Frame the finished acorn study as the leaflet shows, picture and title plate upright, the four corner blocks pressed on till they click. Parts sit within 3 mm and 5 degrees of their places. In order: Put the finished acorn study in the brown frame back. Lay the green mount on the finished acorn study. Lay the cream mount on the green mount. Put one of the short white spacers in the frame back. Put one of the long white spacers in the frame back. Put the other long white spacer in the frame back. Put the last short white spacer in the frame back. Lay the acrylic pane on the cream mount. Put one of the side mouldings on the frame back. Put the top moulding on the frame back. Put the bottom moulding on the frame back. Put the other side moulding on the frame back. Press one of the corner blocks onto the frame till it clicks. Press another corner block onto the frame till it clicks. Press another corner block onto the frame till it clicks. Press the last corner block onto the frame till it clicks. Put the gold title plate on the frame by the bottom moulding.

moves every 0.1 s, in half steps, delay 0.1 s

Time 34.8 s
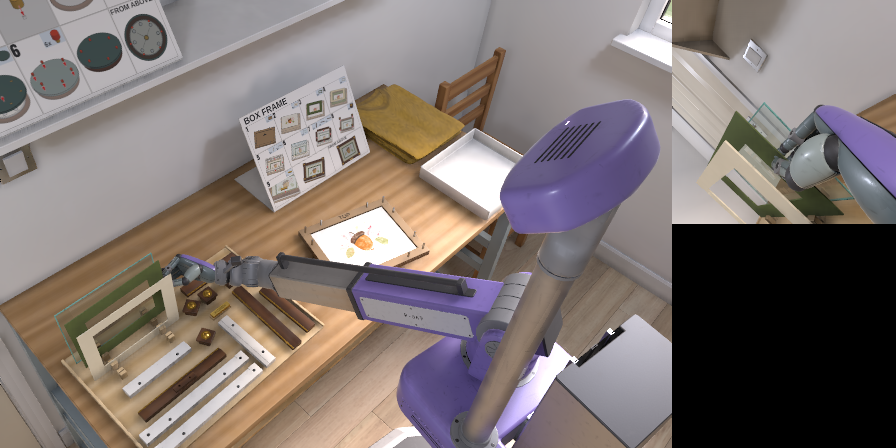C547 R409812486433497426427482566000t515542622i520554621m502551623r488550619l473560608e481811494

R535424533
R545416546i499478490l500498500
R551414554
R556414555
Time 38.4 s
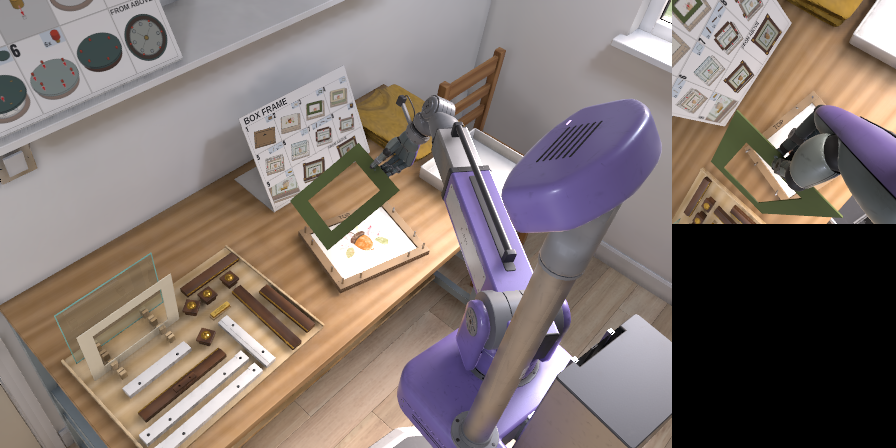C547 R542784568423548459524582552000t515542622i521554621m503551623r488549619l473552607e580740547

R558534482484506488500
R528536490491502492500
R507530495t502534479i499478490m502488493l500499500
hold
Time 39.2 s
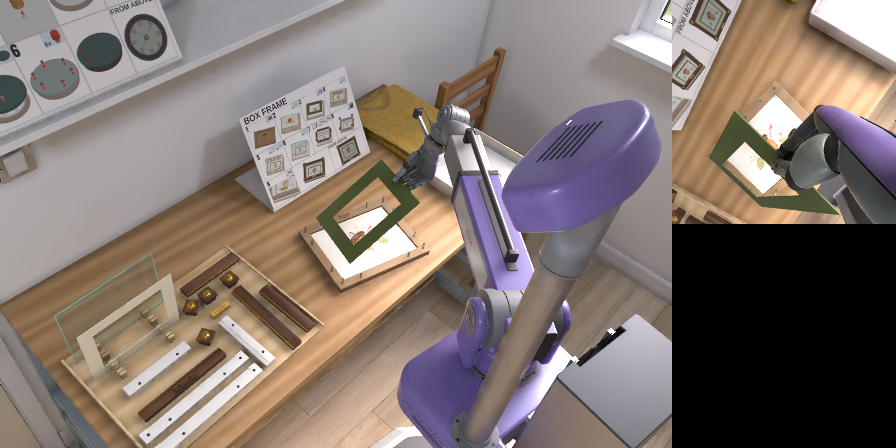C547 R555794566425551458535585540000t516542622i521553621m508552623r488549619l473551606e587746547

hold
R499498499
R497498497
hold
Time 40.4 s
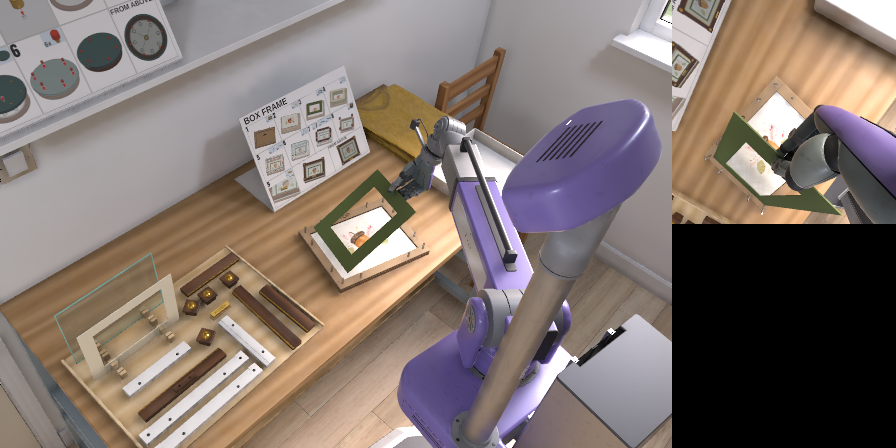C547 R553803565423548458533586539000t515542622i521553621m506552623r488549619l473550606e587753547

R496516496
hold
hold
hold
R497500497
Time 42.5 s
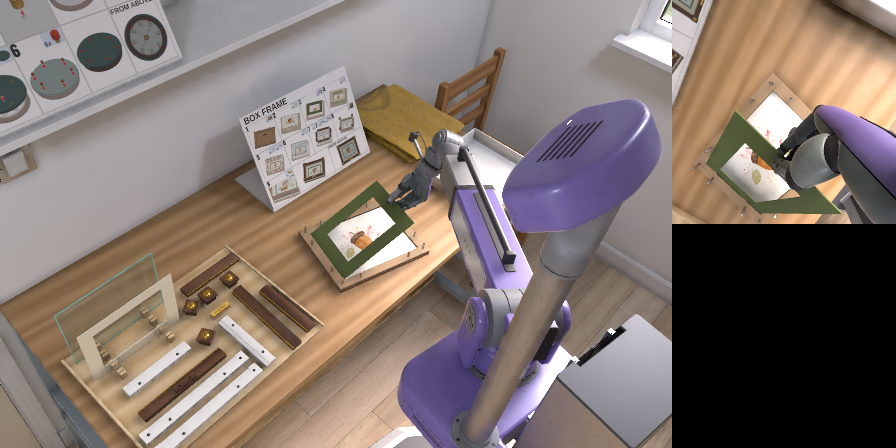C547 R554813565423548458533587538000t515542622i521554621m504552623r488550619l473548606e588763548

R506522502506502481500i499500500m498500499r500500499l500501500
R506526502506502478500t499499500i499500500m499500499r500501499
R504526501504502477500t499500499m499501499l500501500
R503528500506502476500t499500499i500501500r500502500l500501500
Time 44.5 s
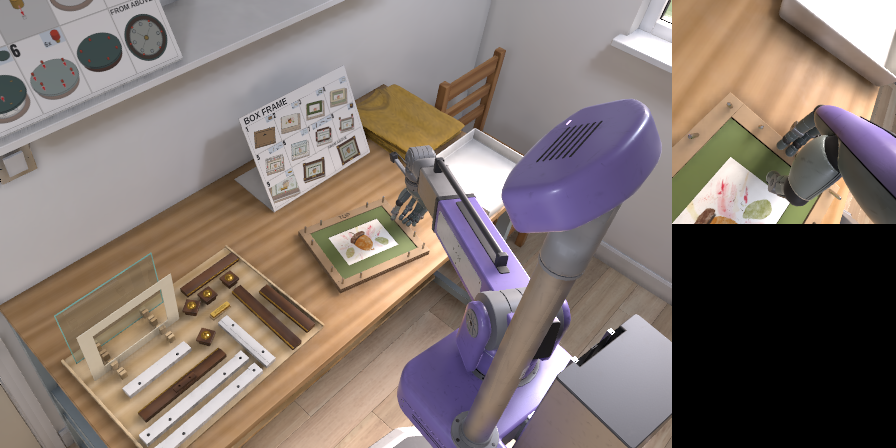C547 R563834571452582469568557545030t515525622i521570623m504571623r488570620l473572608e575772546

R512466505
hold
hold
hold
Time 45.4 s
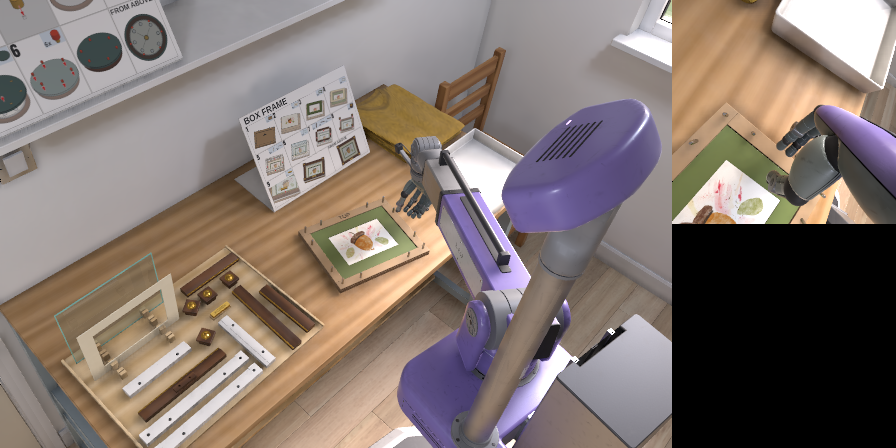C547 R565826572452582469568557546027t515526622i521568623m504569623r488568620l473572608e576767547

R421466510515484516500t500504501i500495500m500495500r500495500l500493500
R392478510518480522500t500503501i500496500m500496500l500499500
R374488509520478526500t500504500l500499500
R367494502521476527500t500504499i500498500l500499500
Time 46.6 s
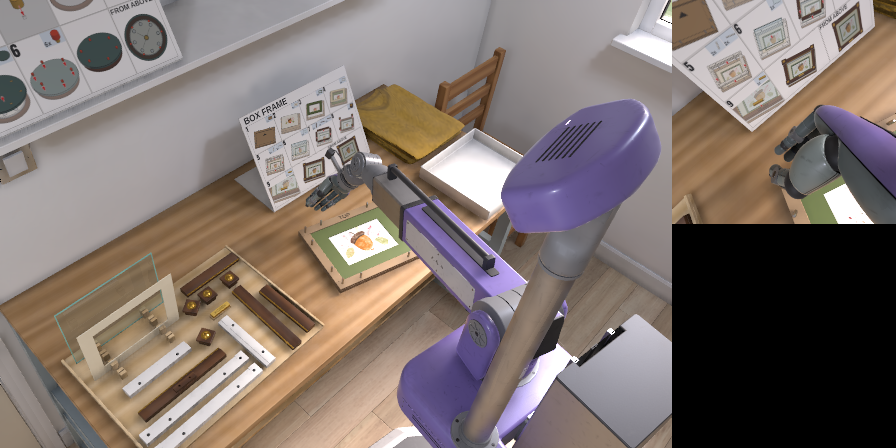C547 R494819566428562468508553584013t515534622i521561623m504562623r488562620l473564608e543770535

R380498442515476535500
R383496433513476536500
R388496427513476536500
R395496420513476536500
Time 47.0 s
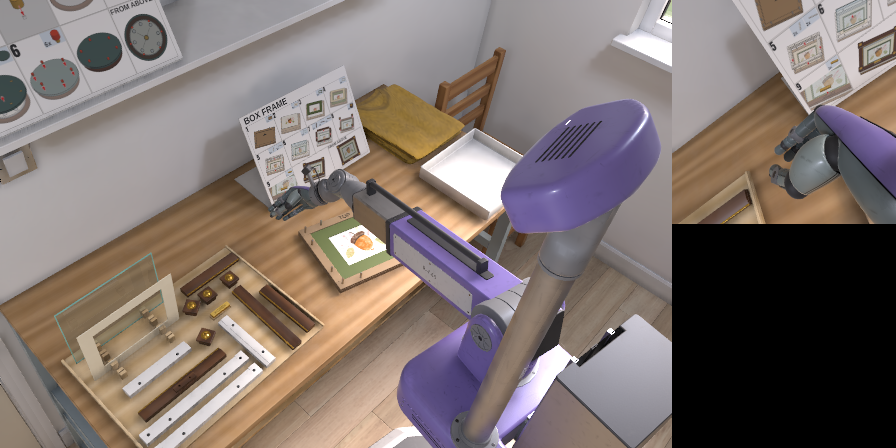C547 R469818553421547460482543588013t515534622i521562623m504562623r488562620l473564608e531778528

R400498414511474536500
R405498408509474538500
R409498403508474539500
R418498397508474539500
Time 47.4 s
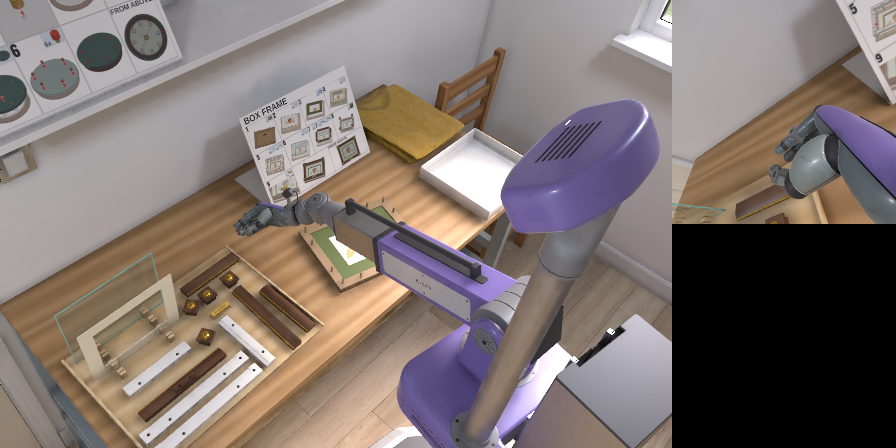C547 R449817535420531449457529586013t515534622i521562623m504562623r488562620l473564608e519787519

R426498391506474538500
R434498385505472539500
R441496383504472541500
R450500388502476537500
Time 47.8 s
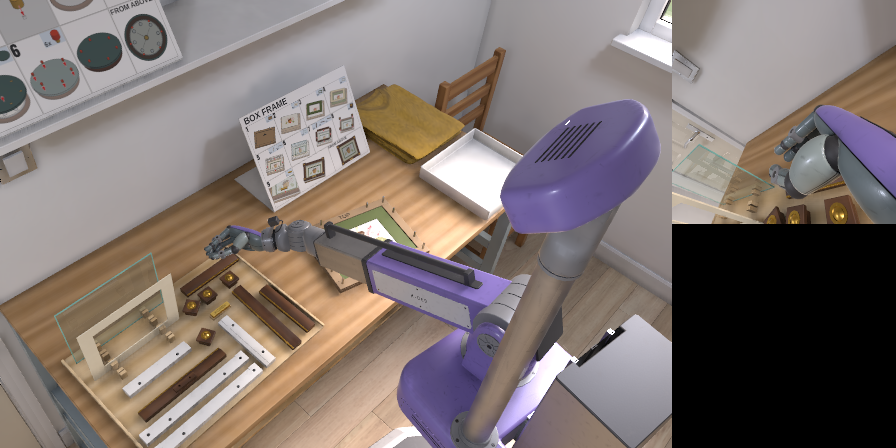C547 R434816512425513435436511576013t515534622i521562623m504562623r488562620l473564608e508799509

R457504398502480531500
R461508417501486520500
R464512438499492510500
R469514456
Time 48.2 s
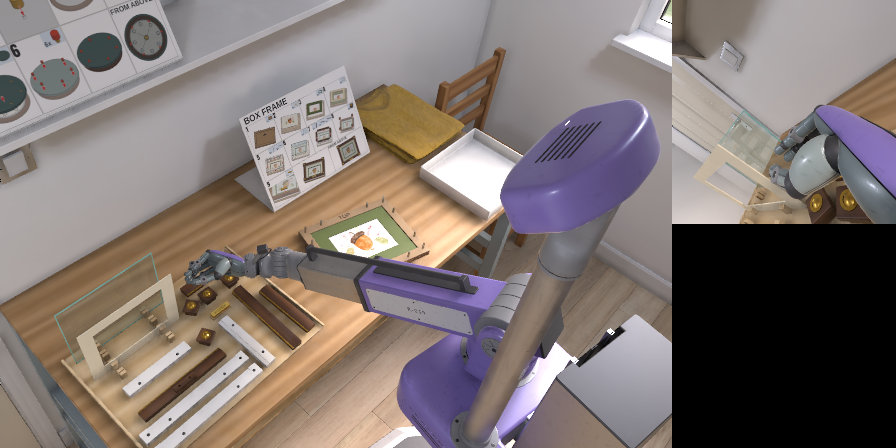C547 R425817492432501427427498568013t515534622i521562623m504562623r488562620l473564608e499809498

R475512467
R486506482
hold
hold
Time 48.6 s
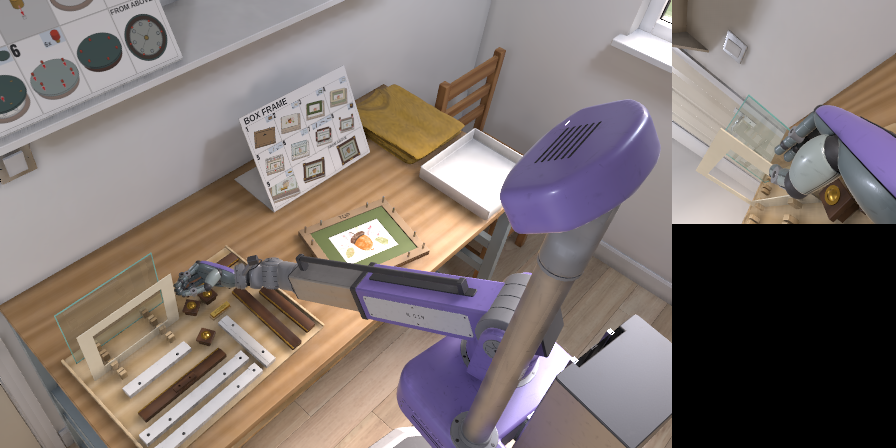C547 R420819486433500426426498567013t515534622i521562623m504562623r488562620l473564608e494812493

hold
hold
hold
R504498501
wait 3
R494498492
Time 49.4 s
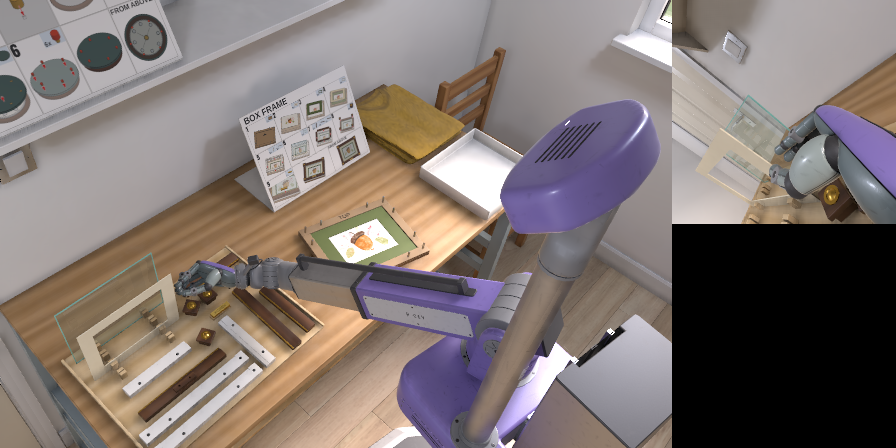C547 R421819487433500426426498567013t515534622i521562623m504562623r488562620l473564608e494812493

R486498482
R480496477
R482496478
R485496478
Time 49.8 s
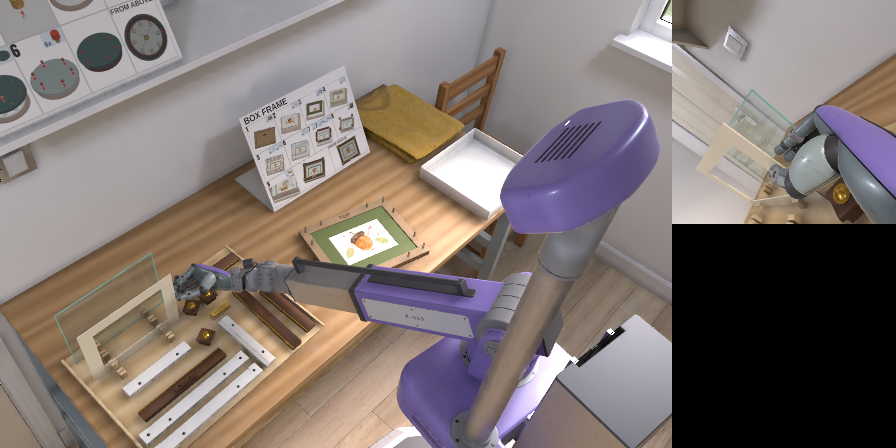C547 R417819483433500426426498567013t515534622i521562623m504562623r488562620l473564608e491812490

R488498484
R492498491
R498498496
hold
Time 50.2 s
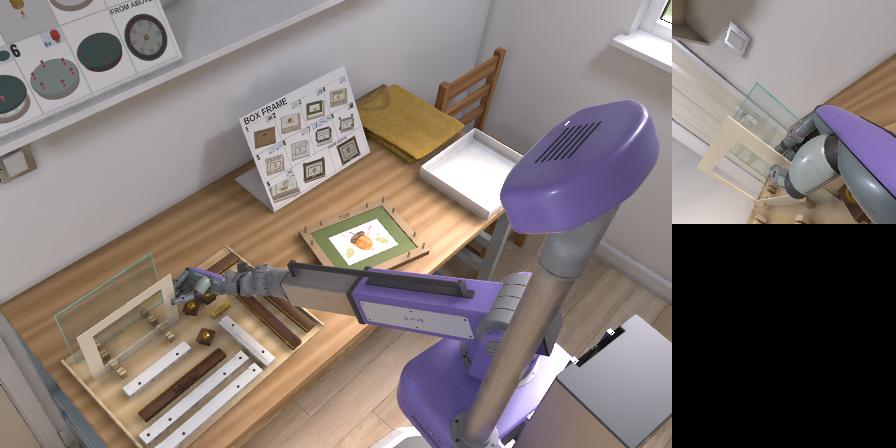C547 R415819481433500426426498567013t515534622i521562623m504562623r488562620l473564608e489812488

hold
Rt500503500i500497499m500497500r500496500l500495500
Rt500505500i500495499m500496500r500494500l500493500
Ri500498499m500495500r500494500l500493499
Rt500504500m500495500r500494500l500493499
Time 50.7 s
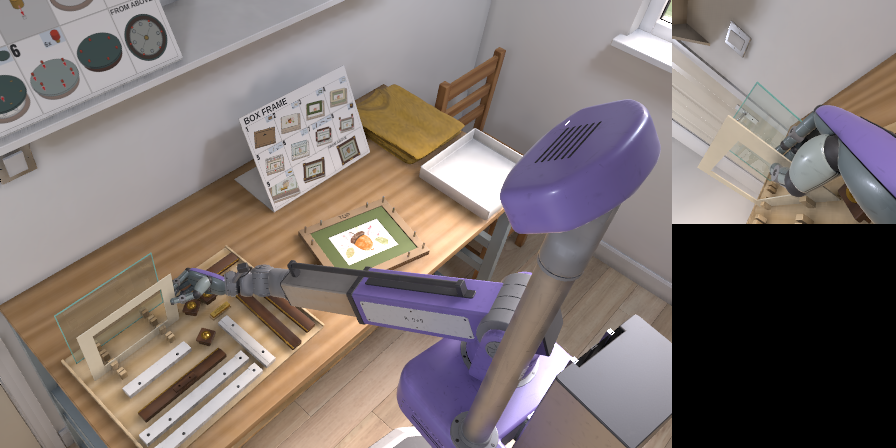C547 R415819480433500426426498567007t515537622i521558622m504559623r488558620l473559608e489812487

Rt500504500i500501500m500495500r500495500
Rt500504500i500502501m500495500l500498500
Rt499500500i500502501m500496500r500499499l500499500
Rt500499500m501500500
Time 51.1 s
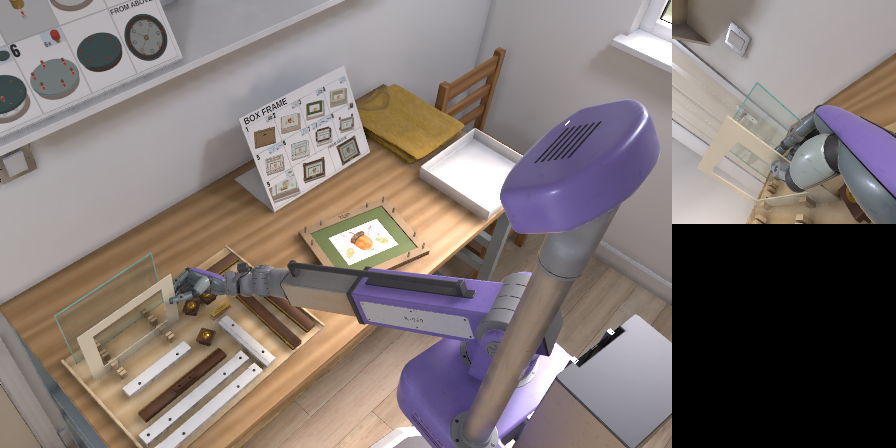C547 R415819480433500426426498567003t515539623i521560622m504554623r488554620l473554607e489812487

Ri500498500
Ri500496499m500501499
Ri500495499
hold
hold
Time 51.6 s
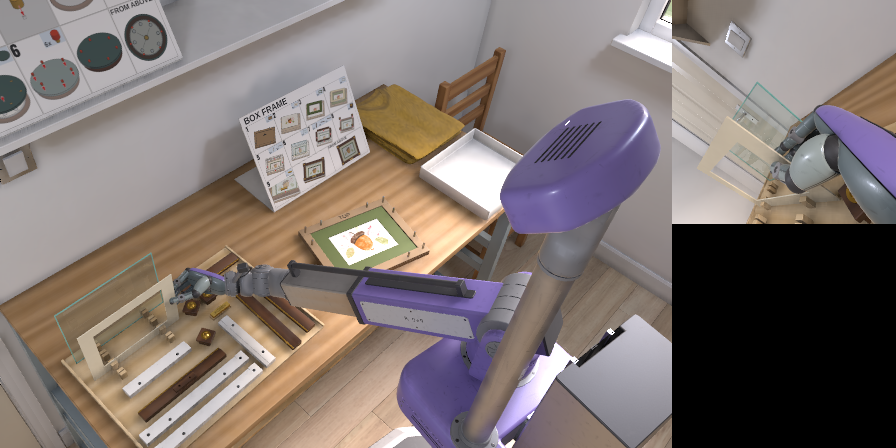C547 R415819480433500426426498567003t515538622i521557622m504555623r488554619l472554607e489812487

Ri500497499
Rt501509497m500499499
Rt503522490i499490497m501495498r500498499
Rt505533481i499484494m501491496r501496498l500498500
Rt505534479i499481492m501489495r501494498
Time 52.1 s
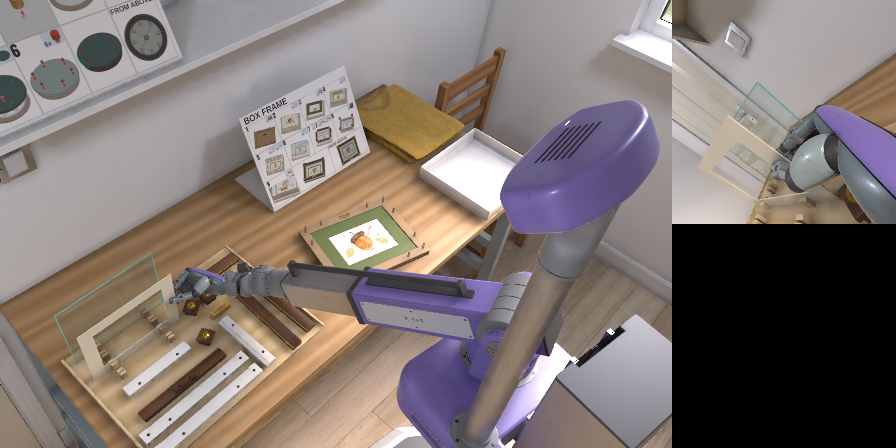C547 R415819480433500426426498567000t515541622i521554621m504554622r487554619l472554607e489812487

R503498500503500503500i499481491
R503498500506500505500l501497499
R503498500508500509500
R503498500511500512500m500490495
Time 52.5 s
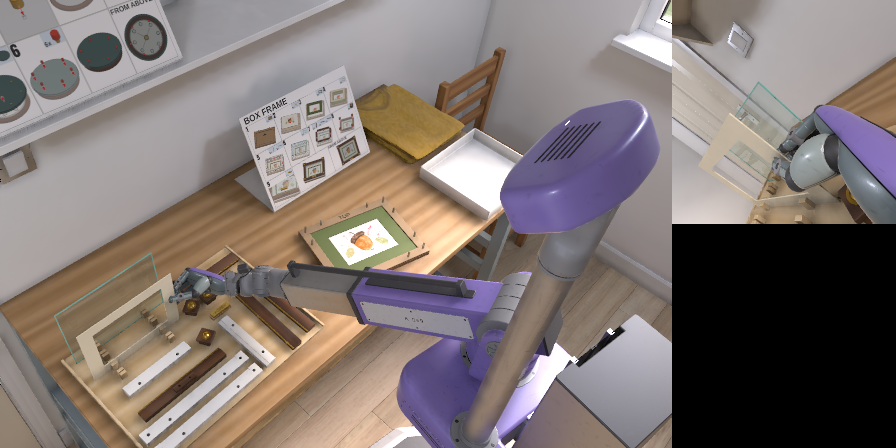C547 R415819480433500426426495567000t516542621i522553621m505553622r488553619l473552607e489812488

R503496500511500512500
R501496501509500511500
R501488501505500510500
R503474500502500507500
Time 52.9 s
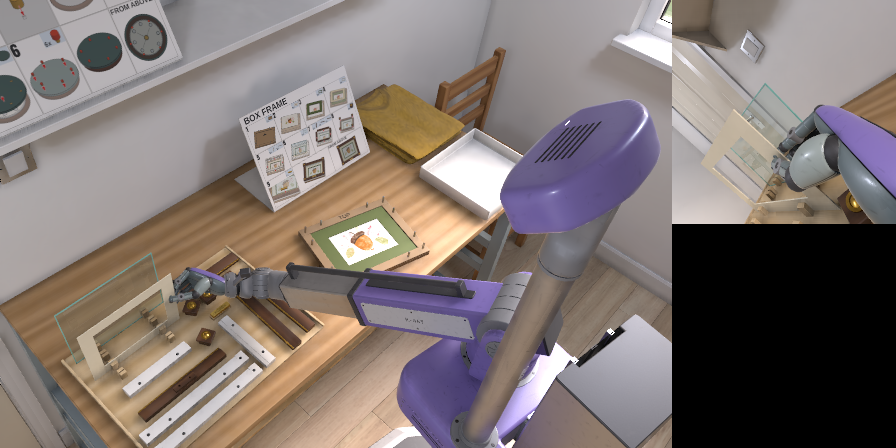C547 R415819480433500426427485566000t517542621i522554621m505552622r488551619l473550606e488815488

R503460500499500504500
R503452500496500504500
R513450512496498504500i497479491
R532448534496498504500
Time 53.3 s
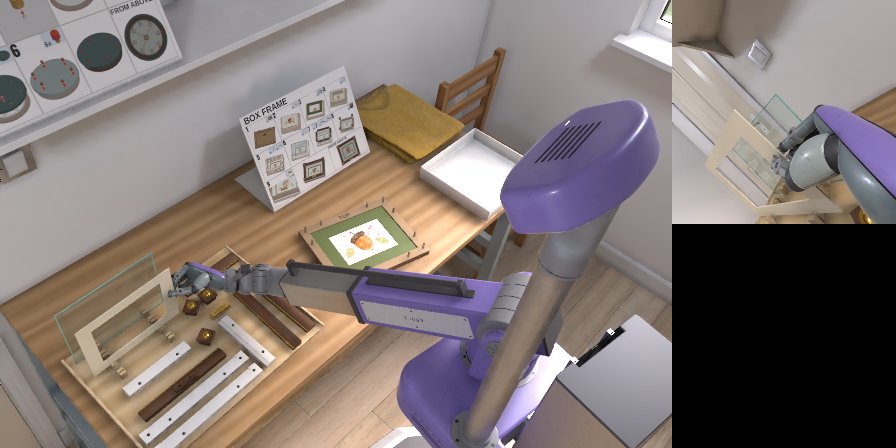C547 R415812480433498426427482566000t517542621i523554621m505552622r488550618l473550606e488811488

R553450555
R566456570
R574458577
R575458581
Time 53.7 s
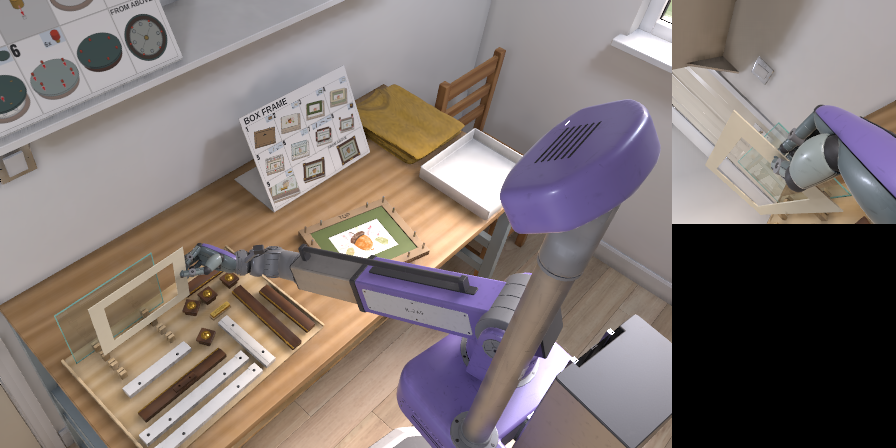C547 R424803490433495426427482566000t516542621i521554621m505552622r488550618l473550606e496804496

R577458579
R574460579
R571464582497504495500
R566470588494508486500t503532480r500499499
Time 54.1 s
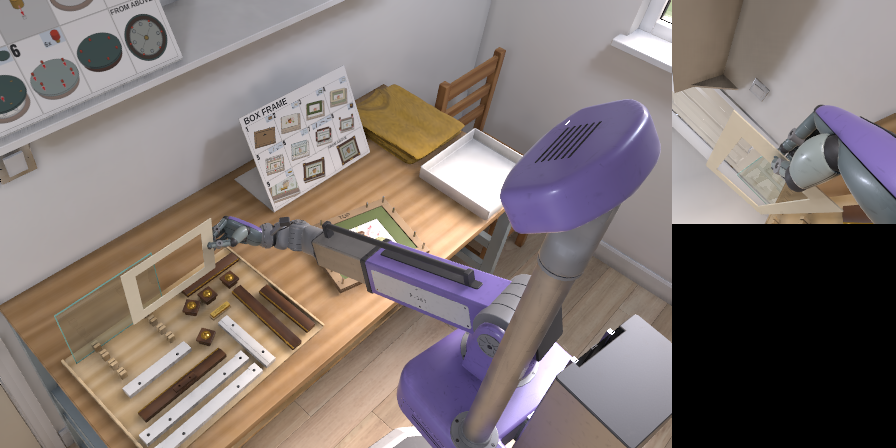C547 R439795507433495426427482566000t516542621i521554621m505552622r488550618l473550606e509796509

R560478589492512476500
R553486585490516472500
R551490581488518468500
R555492576487518467500
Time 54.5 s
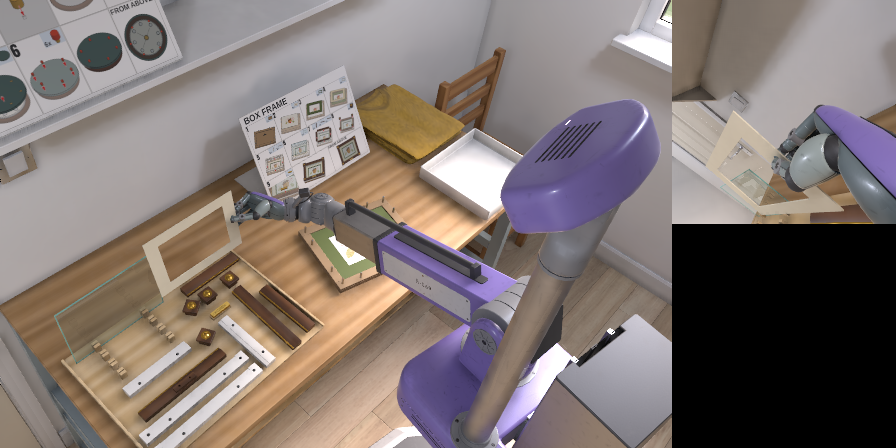C547 R450791525427502431431496572000t516542621i521554621m505552622r488551618l473550606e521787521

R561492573487518467500
R566492570485518468500
R572492567485518468500
R574492564484518470500
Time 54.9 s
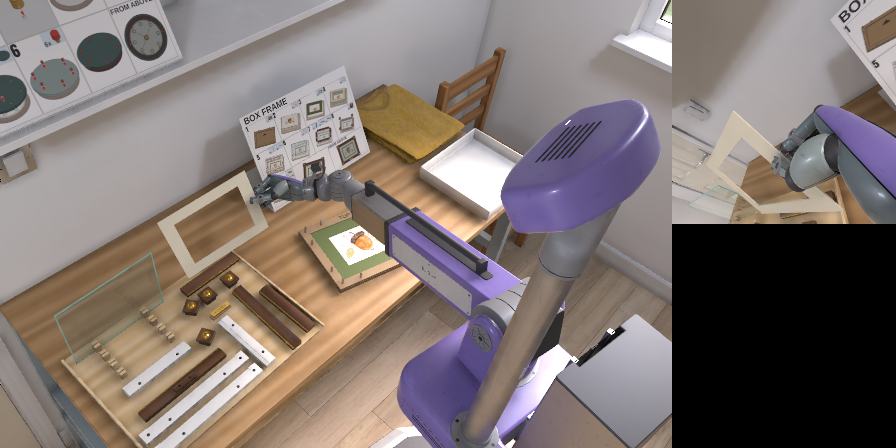C547 R462790541421513440442519580000t516542621i521554621m505552622r488551618l473550606e531776528

R581492559483518468500i499479490r500499500
R585492555483518468500
R588490549481518470500
R592492544481518470500
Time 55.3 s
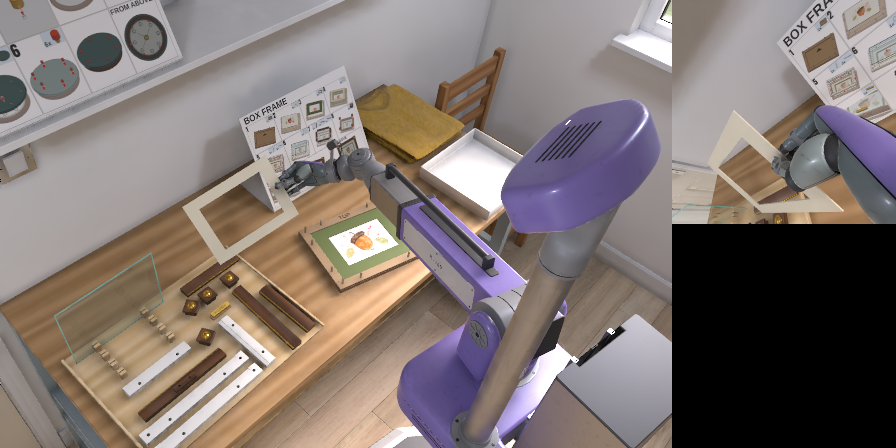C547 R478789554418525448459539583000t516542621i520554621m505552622r488551618l473550606e543766534

R596492540478516470500
R598494534478516470500
R601494528477516472500
R603492522479516473500t503532481
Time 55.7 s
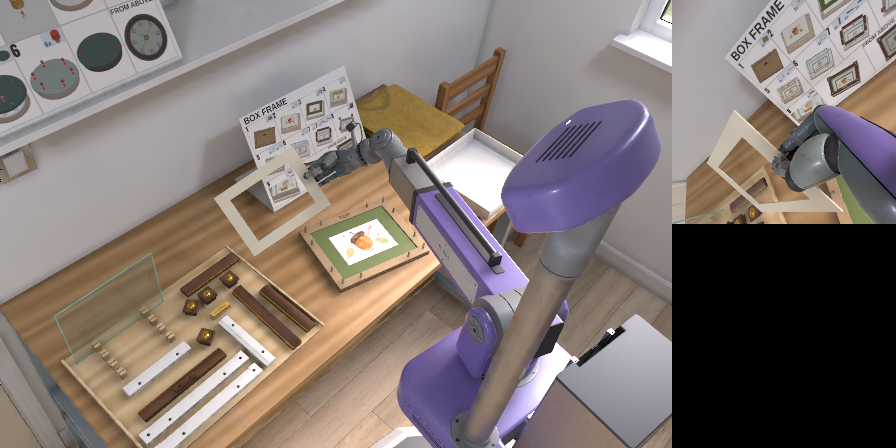C547 R497789563418535454480558579000t516542621i520554621m505552622r488551618l473550606e554756539

R604494518477516474500
R607494512476516473500
R607494507474516475500
R609492501474516475500
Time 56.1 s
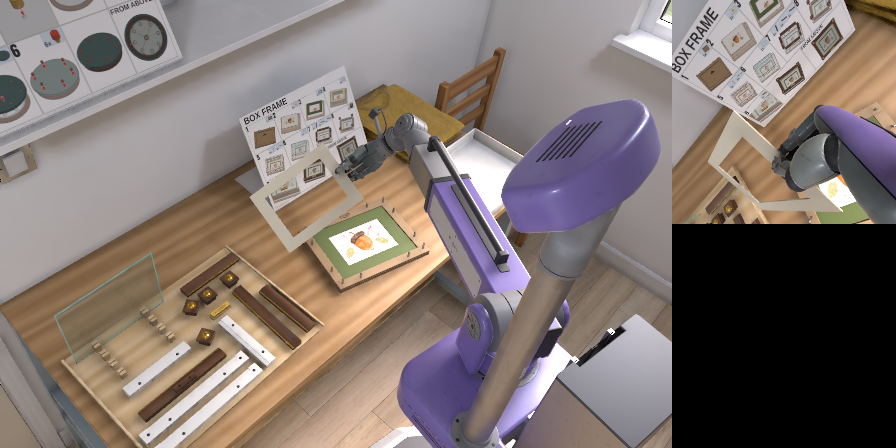C547 R518788568420543458502571570000t516542621i520554621m505552622r488551618l473550606e567748543

R609494495472516475500
R608494490472514475500
R601500486473514479500
R590508484476512482500
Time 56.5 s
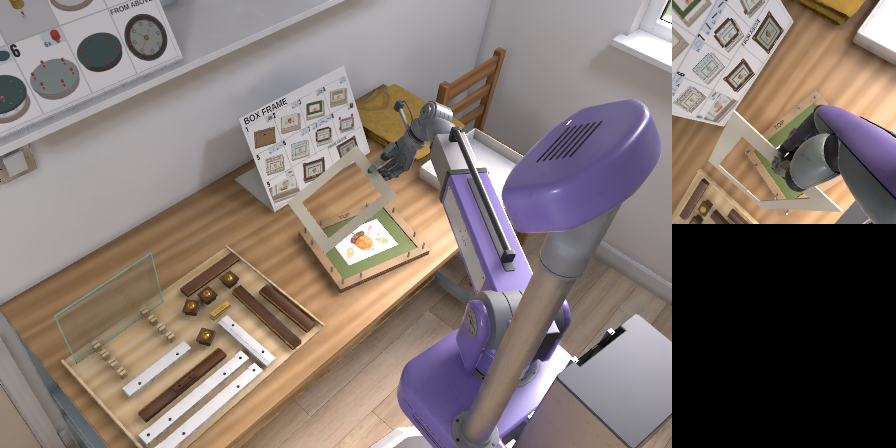C547 R541787568423549460524581554000t516542621i520554621m505552622r488551618l473550606e579742545

R566518486481508486500
R535530491t502531481
R510530495497500497500
hold
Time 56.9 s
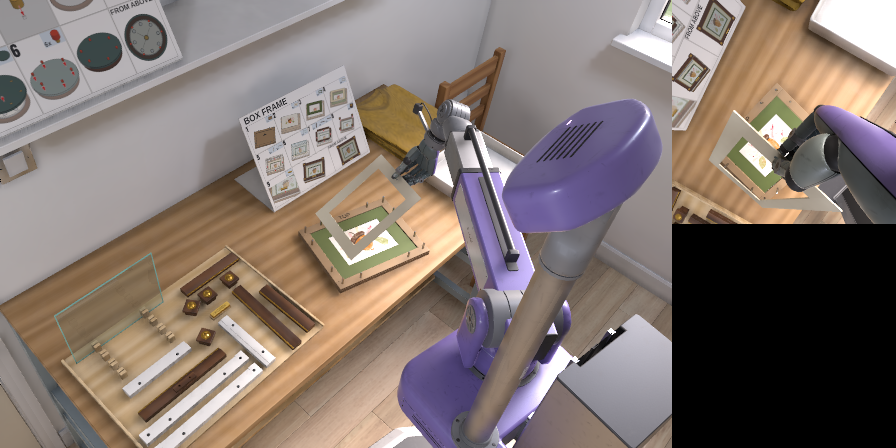C547 R555791566425552459535584542000t516542621i520554621m505552622r488551618l473550606e587743547

hold
hold
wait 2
R499500499
hold
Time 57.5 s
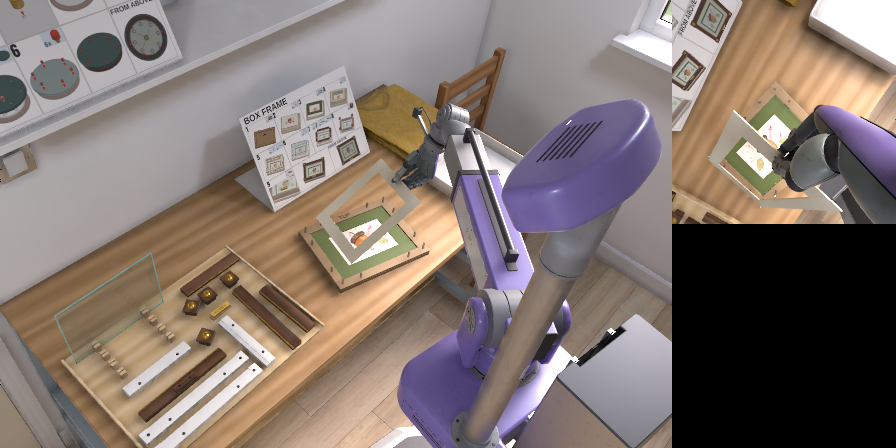C547 R555793566425552459536584542000t515542621i520554621m505552622r488551618l473550606e587745546

hold
R500498497
hold
hold
R499516499497500500500
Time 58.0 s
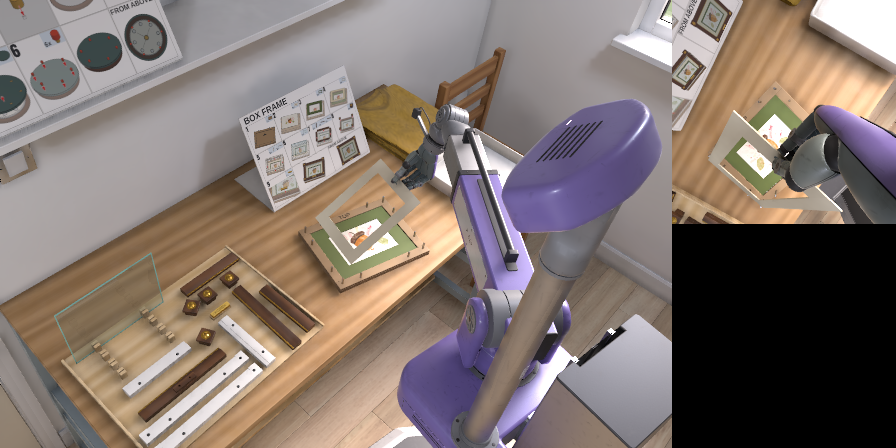C547 R555793565425552459536584542000t515542621i520554621m505552622r488551618l473550606e587745546

R496536496496502499500
R491548495496504499500
R493550493497504497500
R493542493
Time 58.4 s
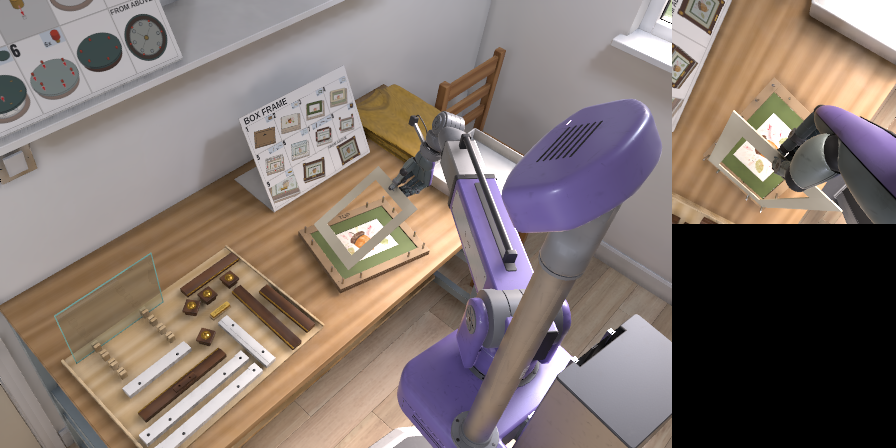C547 R553801565425552459537585539000t515542621i520554621m505552622r488551618l473550606e586750547

R493532493
R496514496500500500500t502531482i499478490m500490495r500499500
hold
hold
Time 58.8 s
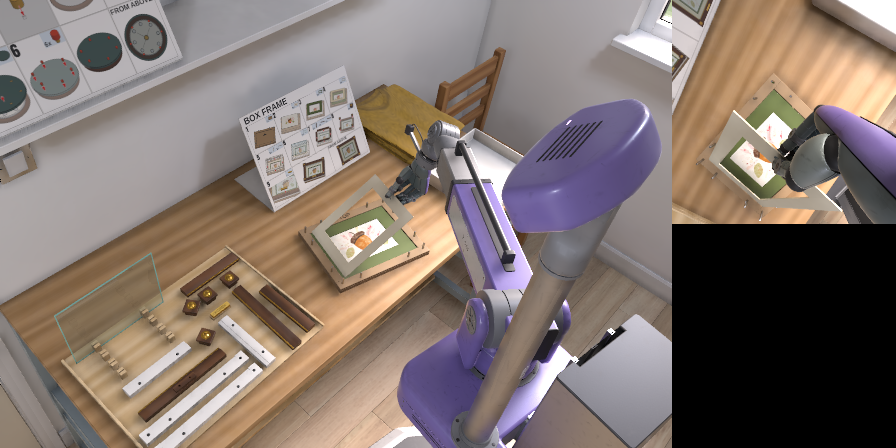C547 R552806564425552459537584538000t515542621i521553621m503552622r488551619l473550606e584756546

hold
R500500497t502532481i498480490m502492495r500498499
R498500496
R498504496
R500506497
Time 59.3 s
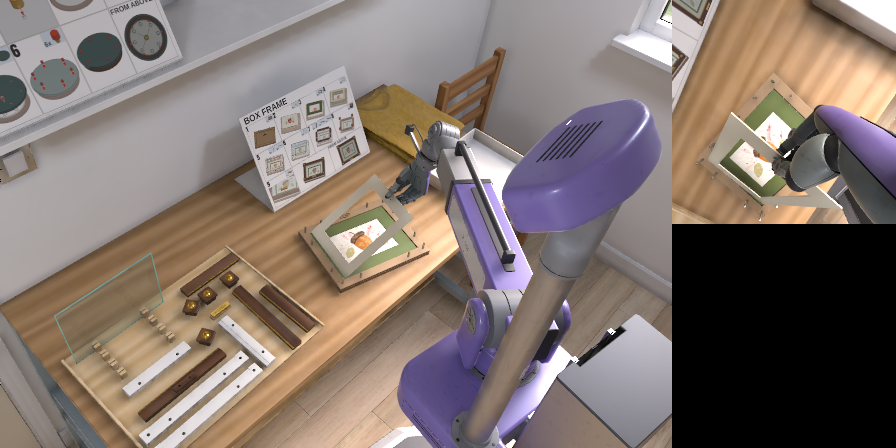C547 R552806564425552459537584538000t515542622i522553621m503552622r487551619l473550606e584756546

R501508499
R503510500
R504514501499500499500
R506516505496502499500
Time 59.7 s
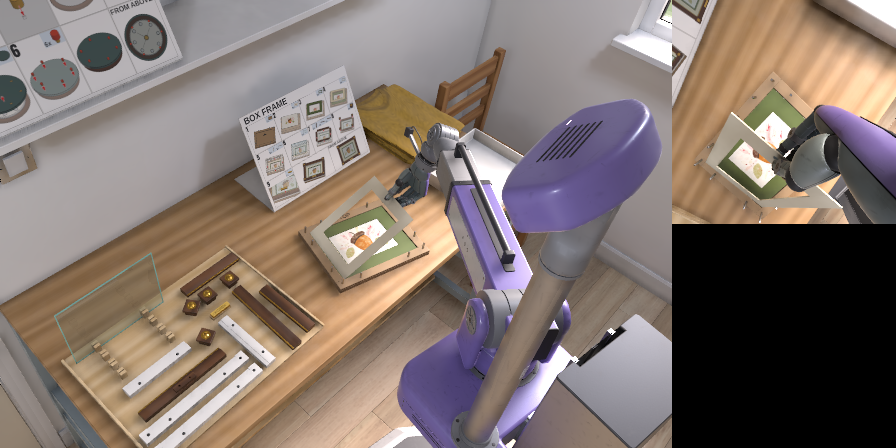C547 R552808563425552459537585538000t515542622i522553621m503552621r487551619l473550606e584757545

R507518507
R509518505497502500500
R506512502
hold
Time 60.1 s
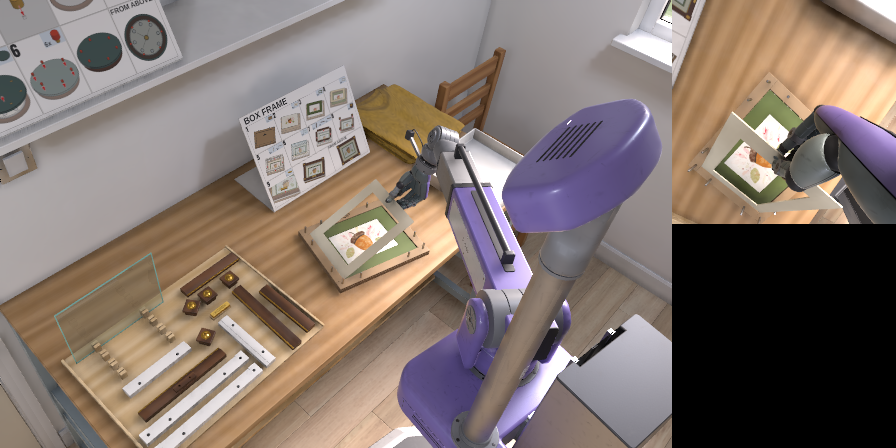C547 R553812565425551458538585536000t515542622i522553621m503552621r487551619l473550606e585760548

hold
hold
R497490497
R496482496501500499500
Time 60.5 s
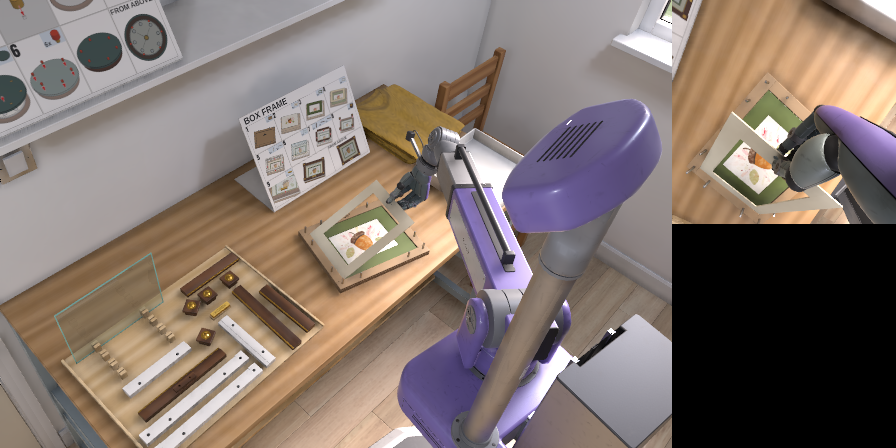C547 R554812565425551458538585535000t515542622i522553621m503552621r487551619l473550606e585761548

R496476496503498500500
R496476496504498501500
R497478497
R498480496503498500500
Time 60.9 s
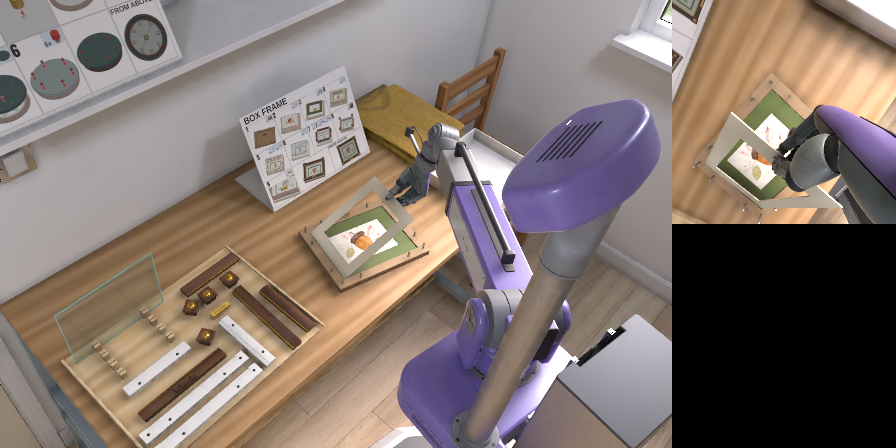C547 R553808564425552459538585537000t515542622i522553621m503552622r487551619l473550606e584758547

R500488497
hold
hold
R500496500497502500500
R500492500496504499500
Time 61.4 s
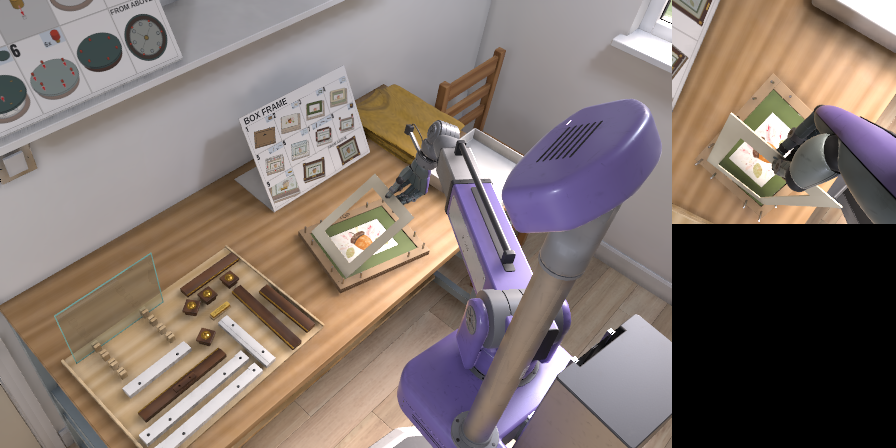C547 R552806564426552458538584538000t515542622i522553621m503552622r487551619l473550606e584756546

R500496500494504498500
R501502499494502498500
hold
hold
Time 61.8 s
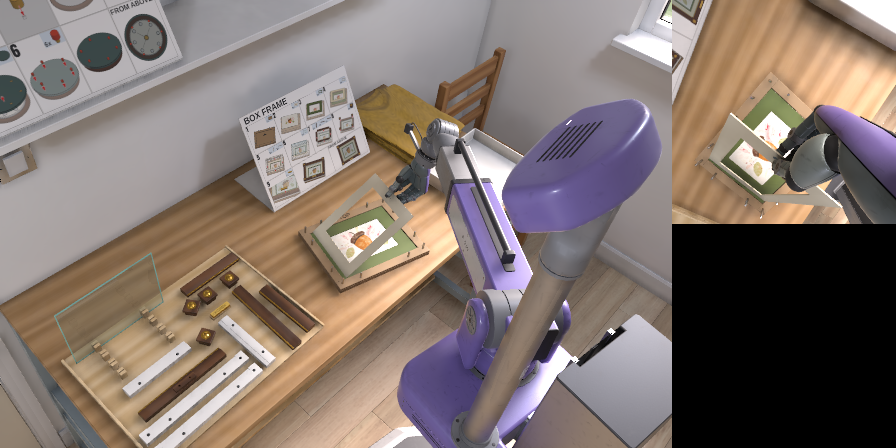C547 R552806564425552458540585534000t515542622i522553620m503552622r487551619l473550606e583755547

R500500500
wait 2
R501496499499500501500t501531482i498478490
R501494499497502503500
R500498500496502504500
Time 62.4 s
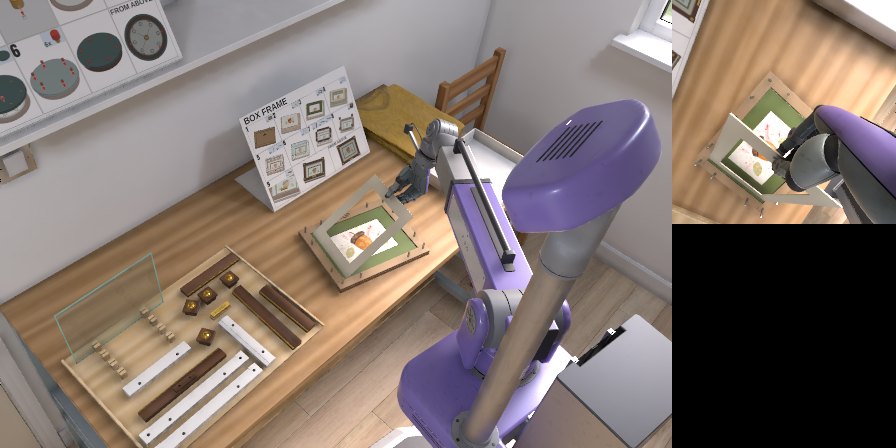C547 R552806564425551458540585534000t515542622i521553621m503552622r487551619l473550606e583755548

R500504500
hold
R501500499500500503500
hold
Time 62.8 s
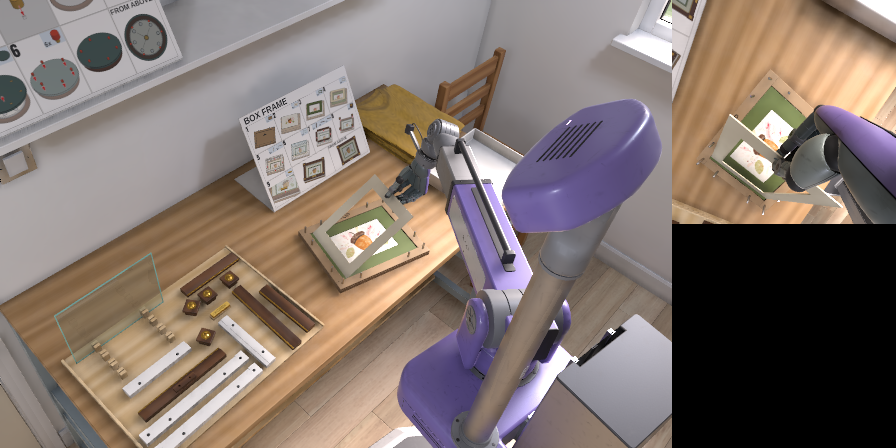C547 R552807564424549458538587532000t514541622i520552620m503552621r487551619l473550606e584756548

hold
hold
R501496499
R501492499499500501500
R501496499497502503500
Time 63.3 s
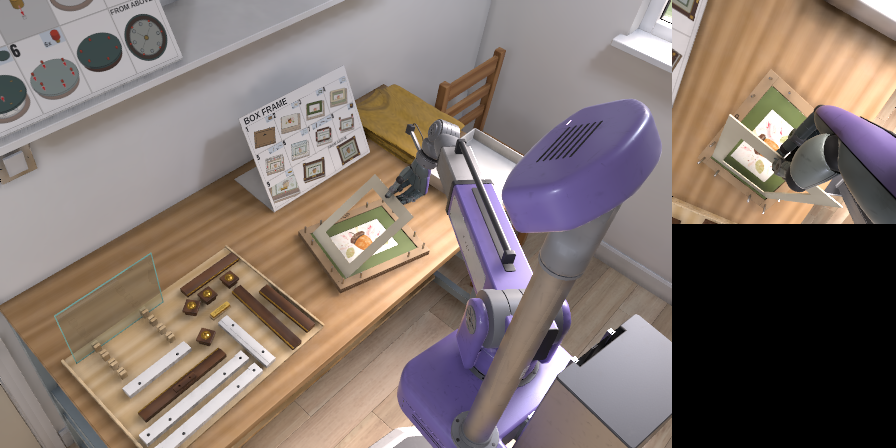C547 R552806564423548458537587532000t514541622i520552620m503552621r487551619l473550606e585756548

R501502499498502506500
R501504499
R500500500499500501500
R500498500
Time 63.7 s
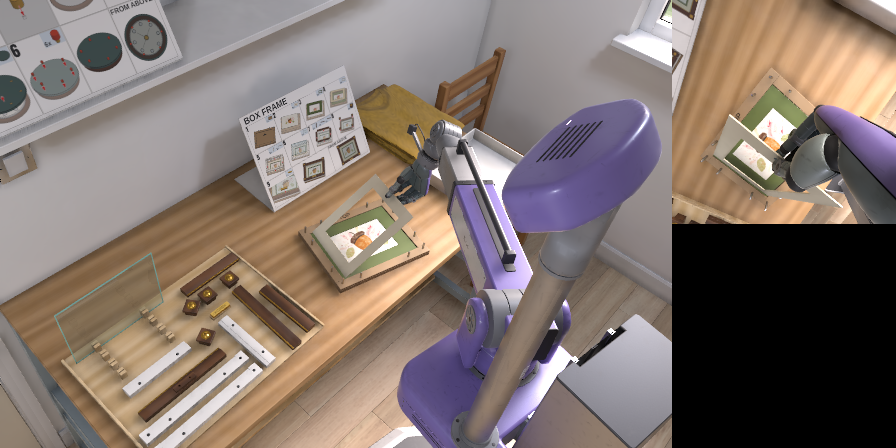C547 R552806564422546458535589530000t514541622i520552620m503552621r487551619l473550606e586757549

hold
hold
R497500495
R494500492
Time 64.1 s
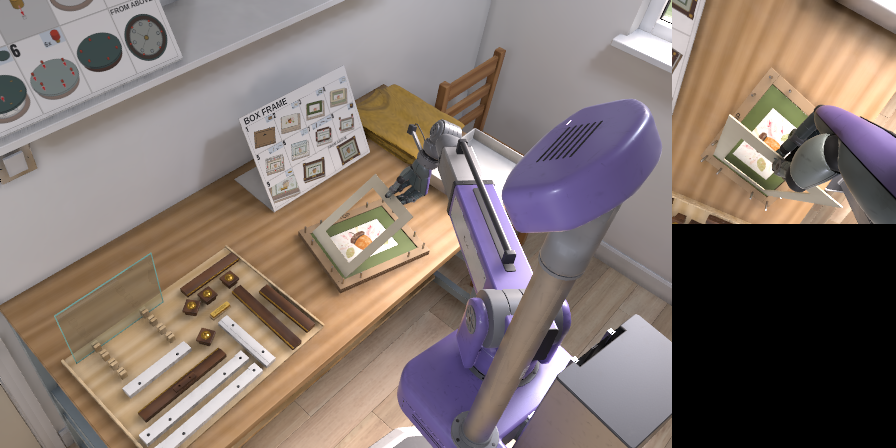C547 R552806564422546457536589530000t514541622i520552620m503552621r487551619l473550606e586757549

R495502493
R500506497
R503512500
R506516502499500501500
